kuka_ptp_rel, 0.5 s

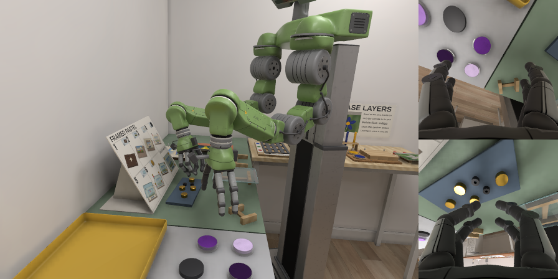R joints -23 0 60 43 146 143 -74, 441 50 78, -29 27 -92, -68 -73 0, 26, tips 18 -21 147, 18 21 146, -18 21 146, -18 -21 146. L joints 31 -27 86 54 61 -149 131, 411 394 139, 0 0 -100, 17 -98 0, 126, tips 18 74 147, 18 -74 147, -18 -74 147, -18 74 147. Torso joints 720. Base. Camera 549 1036 478, -16 -95 -26, -99 15 4

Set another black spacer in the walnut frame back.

R: PTP_REL {A1 -0.49, A2 2.03, A3 -7.65, A4 1.36, A5 5.33, A6 -7.95, A7 4.57}
